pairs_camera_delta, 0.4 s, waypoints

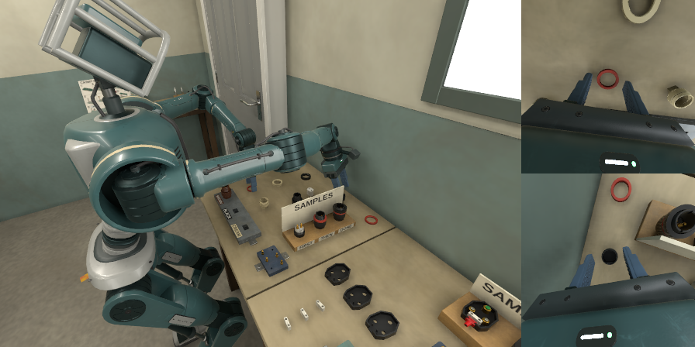R 291 52 891, 36 88 32, -57 47 -67, 52. L -38 46 1025, 8 84 53, 37 47 -80, 56. Base. Camera 598, -8 -85 -53

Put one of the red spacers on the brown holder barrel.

R: position x=+0 y=+0 z=+0 | L: position x=+1 y=+8 z=+5 rotation rx=+0.0 ry=-0.1 rz=-0.1 | base forward=+0 left=+0 turn_left=+0.0
